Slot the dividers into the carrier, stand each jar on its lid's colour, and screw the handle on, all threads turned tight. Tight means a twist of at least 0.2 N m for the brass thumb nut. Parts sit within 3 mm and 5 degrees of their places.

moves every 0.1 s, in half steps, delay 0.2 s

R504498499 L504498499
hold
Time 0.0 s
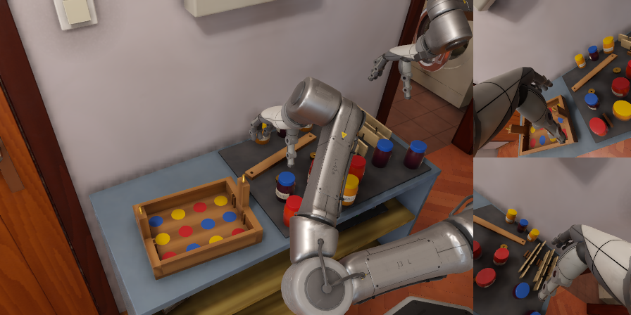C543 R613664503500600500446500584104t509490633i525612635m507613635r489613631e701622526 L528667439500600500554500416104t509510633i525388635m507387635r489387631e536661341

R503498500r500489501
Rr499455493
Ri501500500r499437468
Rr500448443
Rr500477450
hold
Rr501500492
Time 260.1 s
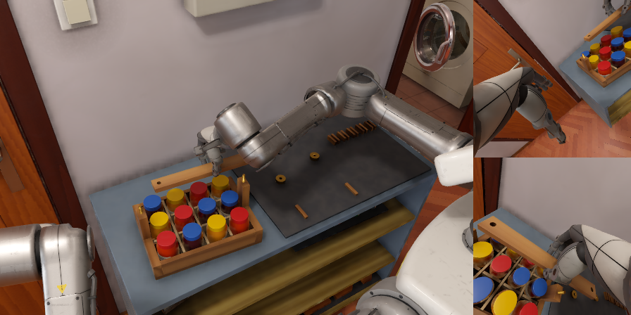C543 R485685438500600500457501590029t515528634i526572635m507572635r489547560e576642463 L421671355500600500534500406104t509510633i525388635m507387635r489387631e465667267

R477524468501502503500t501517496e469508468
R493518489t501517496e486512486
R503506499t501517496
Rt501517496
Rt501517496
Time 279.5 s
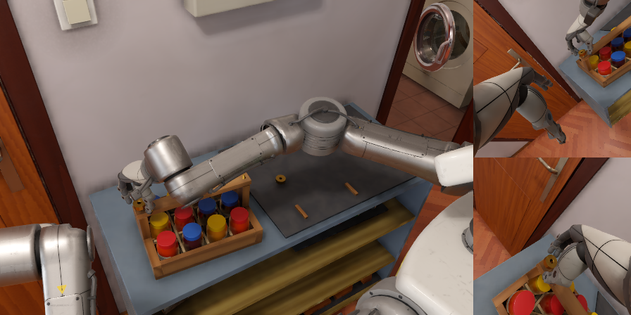C543 R444693416500600500423500564043t514521634i525581636m506580635r489547560e550644430 L421671355500600500534500406104t509510633i526388635m507387635r489457571e465668268

R511450510500494500500
R533448533500484500500r500497508
R554460558500474500500r500500502
R568484576498468499500r500500501e569496604
R575508580498464499500e581510606
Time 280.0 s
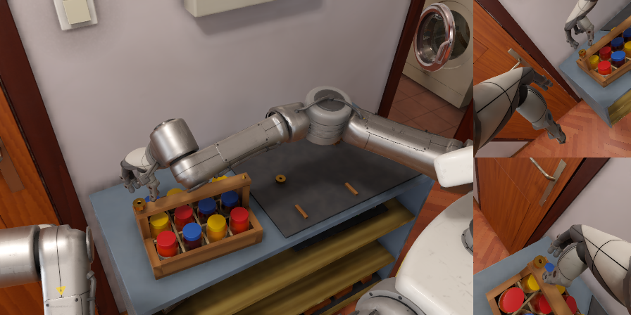C543 R448684420500600501418499558043t514521634i525581636m507580635r489543571e553640435 L420671355500600500534500406104t509510633i526388635m507387635r489457571e465668268

R579524575500462500500e584522598
R580532572500462500500e587528589
R582534568499462497500
R585536565499462497500
R588538564498462499500
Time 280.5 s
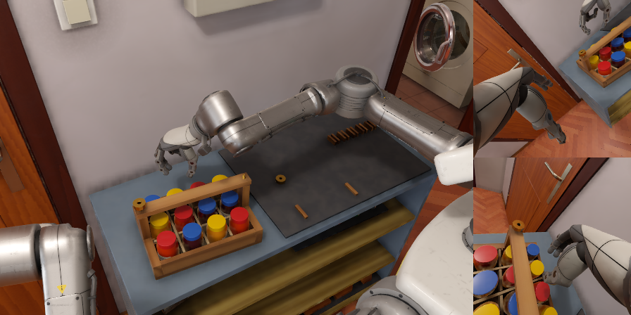C543 R468689440499600501404499528043t514521634i525581636m507580635r489543572e575642463 L421671355500600500534500406104t509510633i526388635m507387635r489457571e465668268

R589538560498462499500
R590536556499462497500
R592536552499462497500e587512536
R594536551498462499500e588514532
R596536547500462500500e586516527
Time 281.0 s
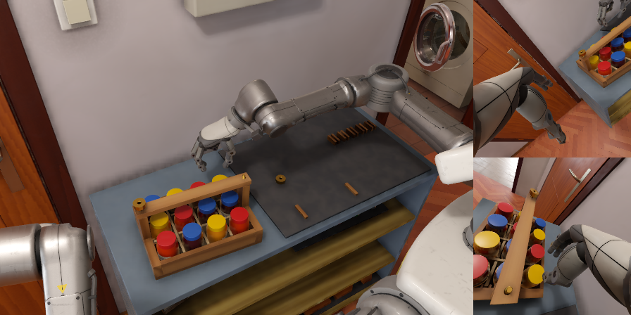C543 R491698456500600500400500493043t514521634i525581636m507580635r489543572e600649478 L421671356500600500534500406104t509510633i526388635m507387635r489457571e465668268

R597536544500462500500e580512520
R600538540499464497500
R600538536499464497500
R598540533498464499500
R596546528498466499500
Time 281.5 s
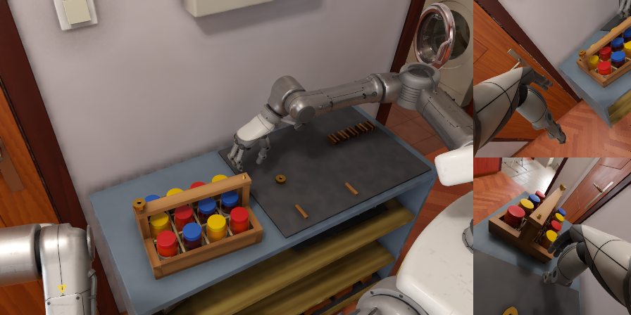C543 R516708468499600501408500460043t514521634i525581636m507580635r489543572e624653485 L421671355500600500534500406104t509510633i526388635m507387635r489457571e465668268

R589550524499468497500
R567548516499476497500
R543542509501486498500
R522526504501494498500
hold
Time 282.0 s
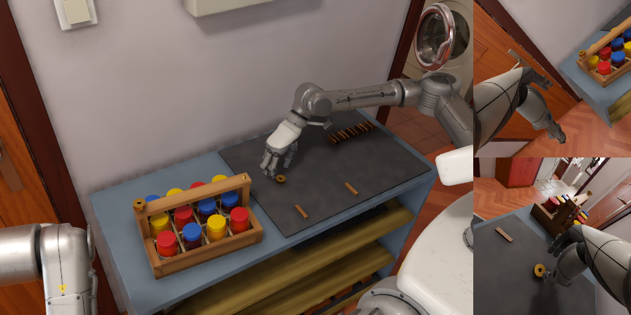C543 R536719474499600500422499438043t514521634i525580636m507580635r489543572e641659486 L421671355500600500534500406104t509510633i526388635m507387635r489457571e465668268

hold
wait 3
R500500500
hold
hold
hold
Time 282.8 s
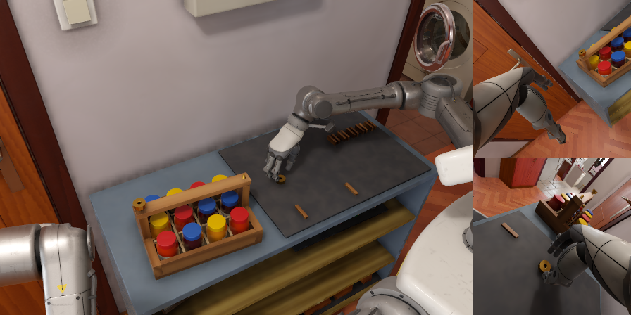C543 R538723475500600500423500436043t514521634i525580636m507580635r489543572e642661486 L421671355500600500534500406104t509510633i526388635m507387635r489457571e465668268

R503504503
R502512505
R501526503e492512499
R502536501e490518498
R503530499e494518498
R503516499e496512499
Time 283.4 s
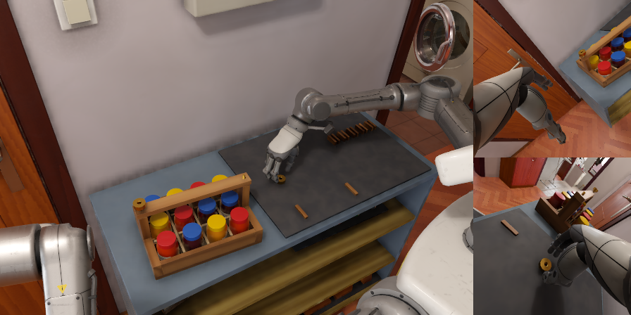C543 R538725475500600500423500436043t514521634i525580636m507580635r489543572e641662486 L421671355500600500534500406104t509510633i526388635m507387635r489457571e465668268

Re494506500
R504500499
hold
hold
Rt500501500i500498500m500498500 Lt501496501i500502501m500502500
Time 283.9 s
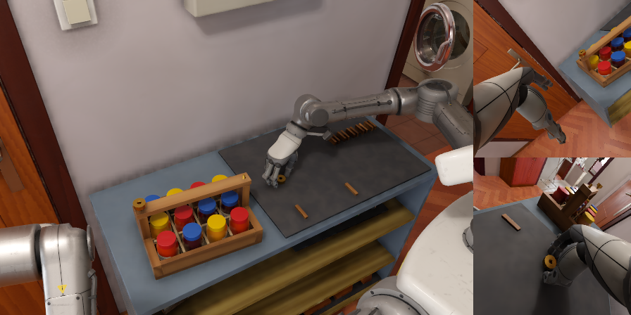C543 R538730475500600500423500436043t514521634i525580636m507580635r489543572e641664485 L421671355500600500534500406104t509510633i526388635m507387635r489457571e465668268

Rt501505500i500494500m500495500 Lt501493501i500506501m500505500
Rt501508500i500491500m500492500 Lt501491500i500509500m500508500
Rt502510500i500490500m500490500 Lt502490500i500508499m500510500
Rt502510501i500490500m500489500 Lt502490500i500505498m500511500
Rt501506501i500499500m500495500 Lt502490500i500505499m500511500
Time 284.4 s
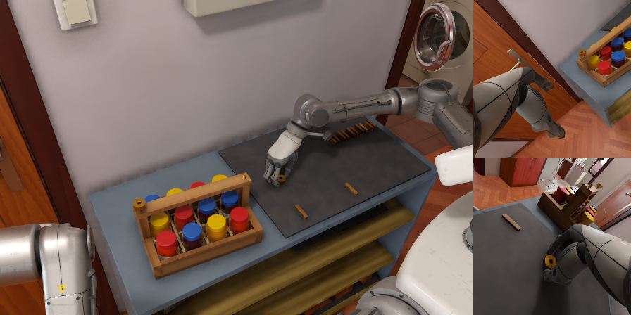C543 R538730475500600500423500436030t515527634i525573636m507574635r489543572e641664485 L421671355500600500534500406090t510501634i526397637m506394635r489457571e465668268

Rt500503499i500497499m500499499 Lt502490500i500507500m500511500
Rt501510496i499495498m500497497r500500497 Lt502489500i500510500m500511500
Rt501516494i499491497m500493496 Lt502490500i500511500m500511500
Rt501517495i499491497r500500497 Lt501492500i500511500m500505500
Rt501517495i499490497m500492497r500500497 Lt500498500i500505500m500505500
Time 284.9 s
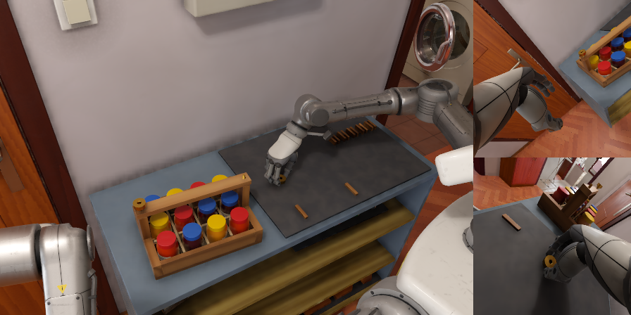C543 R538730475500600500423500436024t515530634i526570636m507570635r489543570e641664485 L421671355500600500534500406059t513485634i526409635m506412635r489457571e465668268

Rt501517496r500500497 Lt500498500i500505500m500504500
Rt501517496r500500497 Lt499500500i500501500m500501500
Rt501517496m499492498r500500497 Lt500493499i500504500m500503499r500499498
Rt502517495r500501497 Lt500499500i500502500m500501500r500499500
Rt502517495r500501497 Lt500496500i500503500m500503500r500500499
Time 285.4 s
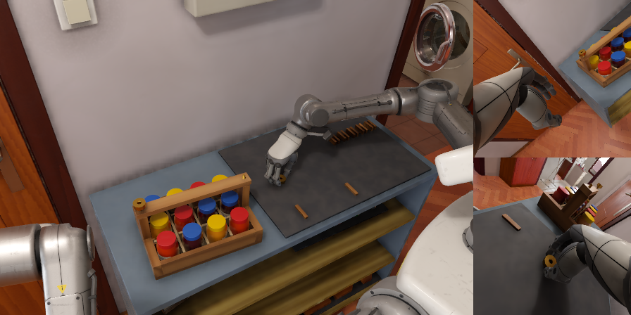C543 R538731475500600500423500436023t515530634i526569635m507569635r490543565e641664485 L421671355500600500534500406046t514480634i526418635m506418635r489457571e465668268

Rt502517495 Lt500502500i500501500m500500501r500500501
Rt502517495r500501498
Rt502517495 Li500499500r500500501
Rt502517495r499501499
R502492501t502517495r499502499 L504498501
R503480499t502517495 L505500508500492500500
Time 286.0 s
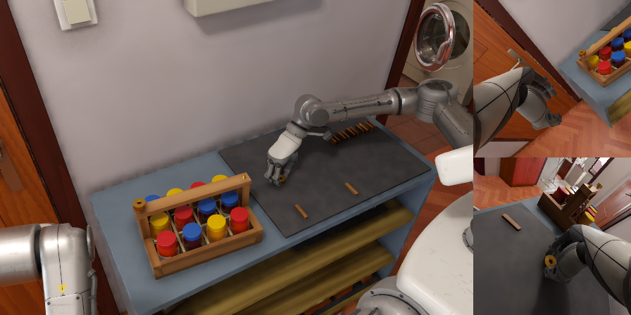C543 R538730475500600500423500436023t515530634i526570635m506569635r489545561e641664485 L421671355500600500534500406042t514478634i526420635m506420636r489456571e465668268

R501462498499498502500t502517495m500492497 L508502518500482500500
R496436492500494500500t502517495 L515502524500474500500
R490416486500490500500t502517495e480460503 L517504530502468501500
R476408472500482500500t502517495e461456503 L516504533502466501500
R465410462500474500500t502517495e444464501 L516506533502464501500
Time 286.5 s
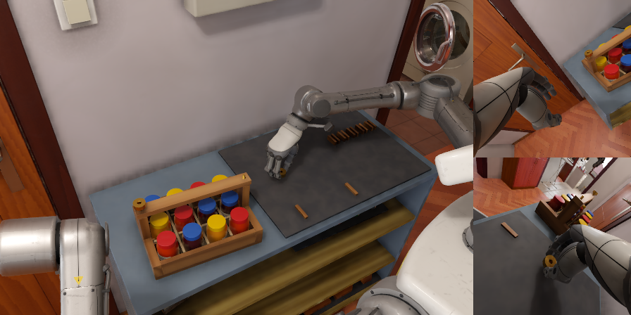C543 R537720474500600500425500434023t515530634i526570635m506569635r488547560e641661486 L422672360500600500548500412043t514479634i526420635m506420636r489456571e464667269

R456416452500468500500t502517495e426470499 L516506533500464500500
R451422446498466499500t502517495 L517506536500464500500
R450430444498464499500t502517495 L517506536500464500500
R450436444500464500500t502517495 L517506534500464500500
R450442444500464500500t502517495 L517504534500464500500
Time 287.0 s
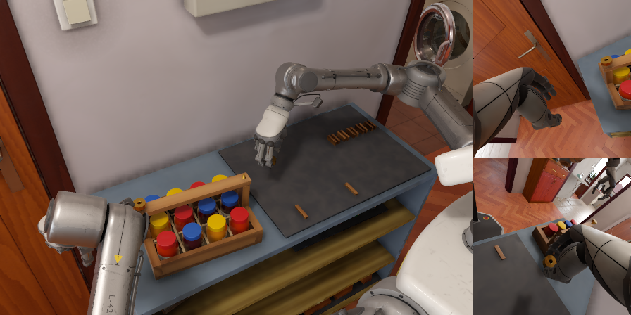C543 R527700464500600500443500418023t515530634i526570635m506569635r488547560e626651485 L425674368500600500572500431043t514479634i526420635m506420636r489456571e461666275

R450448444500464500500t502517495e404476472 L518504534500464500500
R452462444500464500500t502517495e410480467 L518506534500464500500e483492553
R456476450500466500500t502517495 L518506534500464500500e484480550
R469500463500476500500t502517495 L518504534499464502500e485476554
R483520477499486502500t502517495 L518504534499464502500e486480557
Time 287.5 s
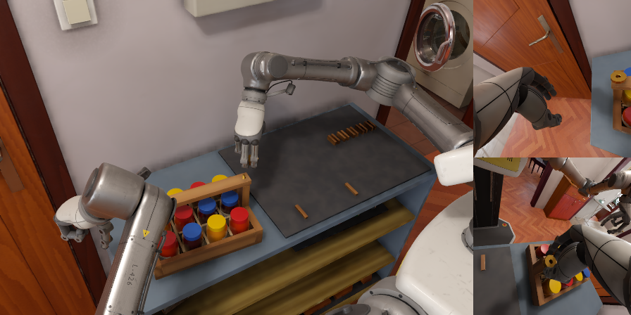C543 R512685448500600500477500403023t515530634i526570635m506569635r488547560e602645479 L429676379501600500593499463043t514479634i526420635m506420636r489456571e457666287

R495520490499494502500 L519504537500464500500e488482557
L519504537500464500500e490486564
L517504536500464500500e491480565
R503498499 L518506534500464500500e494456553
L518506534500464500500e496434547
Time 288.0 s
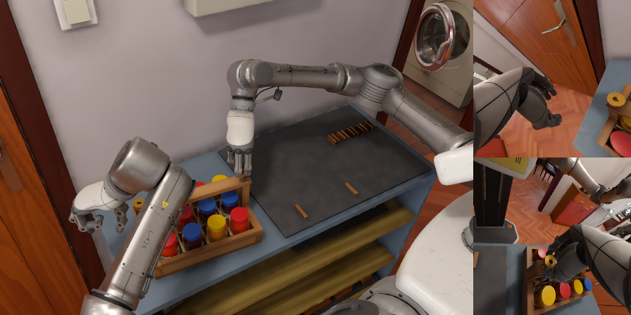C543 R508688443500600499486499401023t515530634i526570635m506569635r488547560e594647475 L433678387500600500600500493043t514479634i526420635m506420636r489456571e453660302

L516504533502464501500e501426551
L517504534502464501500e504430555
L518504534500464500500e507436558
L516504533500462500500e510444565
L516506533500464500500e513452564
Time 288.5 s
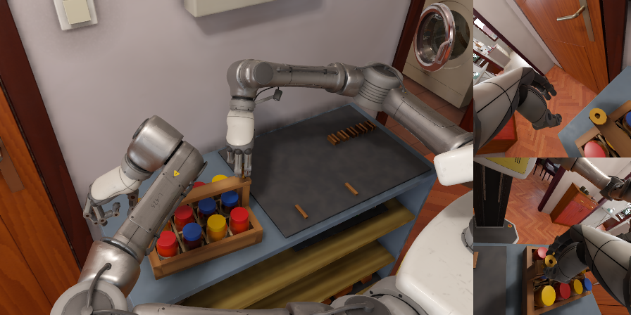C543 R508688443500600500486500401023t515530634i526570635m506569635r488547560e594647475 L437681398500600500595500530043t514479634i526420635m506420636r489456571e453644315

L518506534500464500500e516458567
L518504534500464500500e518466568
L517504536500464500500e520474569
L517506536500464500500e522478570
L517506534500464500500e523482566
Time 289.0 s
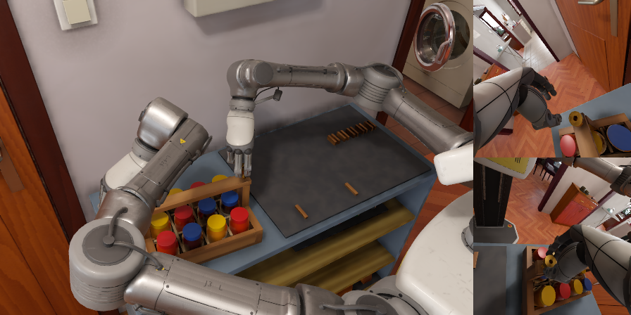C543 R508688443500600500486500401023t515530634i526570635m506569635r488547560e594647475 L440683407500600500579500561043t514479634i526420635m506420636r489456571e456630332

L516506531502468501500e523488561
L513506524502474501500e520494552
L511506517500480500500e515500540
L507504509500490500500e509502527
L504500501
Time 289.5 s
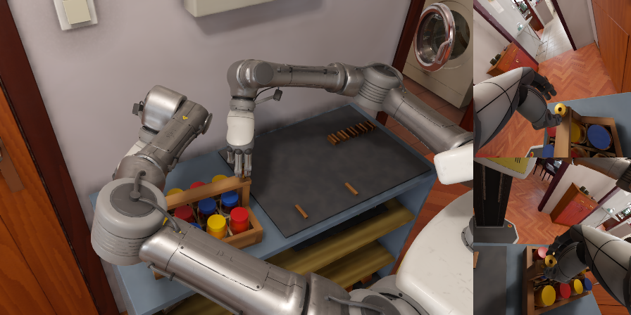C543 R508688444500600500486500401023t515530634i526570635m506569635r488547560e594647475 L444685415500600500558500581043t514479634i526420635m506420636r489456571e462625347

hold
hold
R502506501 L503504497
R502512501 L504512495e504498508
R501512498 L503522497e507492511
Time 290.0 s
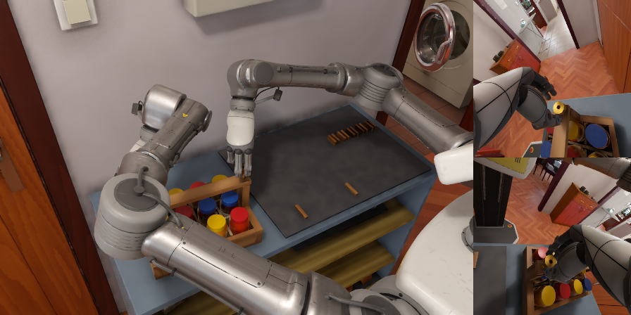C543 R508688443500600500486500401023t515530634i526570635m506569635r488547560e594646475 L444686416500600500556500583043t514479634i526420635m506420636r489456571e463625349

R501508498 L503526499e508492513
R503508499 L503522497e507494515
R503508499 L503514497e507494511
R503506499
R503504499
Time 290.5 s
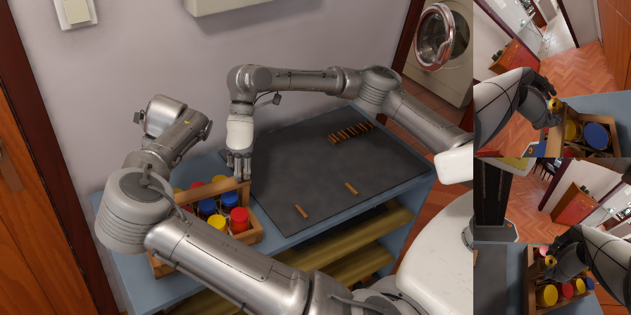C543 R508692444500600499486500401023t515530634i526570635m506569635r488547560e594648475 L444692415500600500556500583043t514479634i526420635m506420636r489456571e464623350

hold
L500500500
hold
hold
R503500499 Lt500499500i500501500m500503499
R502498501500504500500t502515496i497490498m500493497 L503498499500504500500t501496500i500505500m500506499e506492506
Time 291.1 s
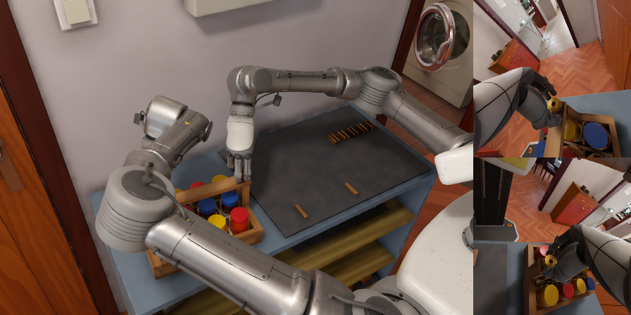C543 R508692444500600500486500401023t515531634i526570635m506569635r488547560e594649475 L444692415500600500556500583043t514479634i526420635m506420636r489456571e464622351

R502498501500508500500i497491498 L503498499500508500500t501492501i500508500m500509500e509484505
R502498501500516500500t502514496 L503496499500516500500t502490500i500510500m500510500e506482500
R502498501500536500500m500493497 L503496499500536500500t502490500i500511500m500510500e507470492
R502498501502556501500t502513496i499491497 L501498498500558500500t500499500i500505500m500505500
R502498501502574501500m500494498 L503498499500582500500t500497499i500500499m500501499e486486446
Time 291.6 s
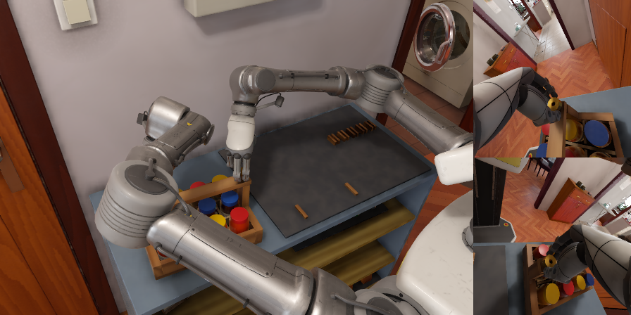C543 R508692444500600499480500402023t515531634i525570636m507569635r488547560e595649476 L444692415500600500561500579027t515472634i526427635m506429635r489456571e465619350

R502498501499584502500 L503500499500600500500t501492498i499502499m500503498r500500498
R502498501499588502500 L503498499502608501500t501486496i499504498m500505497r500500497
R502498501499588502500 L503498499502610501500t501487497i499506499r500500497
R502498501499588502500 L501498498503612499500t501487497i499507498m500507497r500500497
R503498499501588503500 L501498498503612499500t501488497r500500497
